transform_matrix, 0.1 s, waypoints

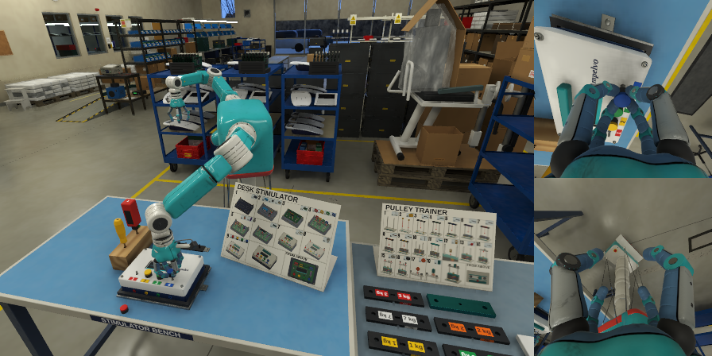R 359 -360 322, -1 0 -100, -100 -1 1, 72, tips 0 -43 123, 43 0 123, 0 43 123, -43 0 123. L 304 687 102, 0 -1 -100, -62 78 -1, 16, tips 0 14 122, 15 0 121, 0 -15 122, -14 0 122. Base. Camera 82 1439 800, -12 -88 -45, -99 15 -2
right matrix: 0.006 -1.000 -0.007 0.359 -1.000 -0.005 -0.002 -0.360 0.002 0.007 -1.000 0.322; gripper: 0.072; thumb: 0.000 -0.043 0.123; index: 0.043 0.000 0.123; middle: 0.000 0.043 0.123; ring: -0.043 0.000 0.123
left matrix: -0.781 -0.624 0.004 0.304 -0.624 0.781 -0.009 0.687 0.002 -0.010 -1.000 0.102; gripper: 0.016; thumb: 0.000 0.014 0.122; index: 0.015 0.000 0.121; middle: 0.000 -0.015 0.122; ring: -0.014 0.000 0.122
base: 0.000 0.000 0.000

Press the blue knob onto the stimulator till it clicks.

right matrix: 0.005 -1.000 -0.007 0.360 -1.000 -0.005 0.003 -0.360 -0.004 0.007 -1.000 0.322; middle: 0.000 0.044 0.123
left matrix: -0.781 -0.624 0.004 0.302 -0.624 0.781 -0.009 0.688 0.002 -0.010 -1.000 0.101; gripper: 0.001; thumb: 0.000 -0.010 0.106; index: -0.016 0.000 0.098; middle: 0.000 0.017 0.097; ring: 0.019 0.000 0.096
base: 0.001 0.000 0.001
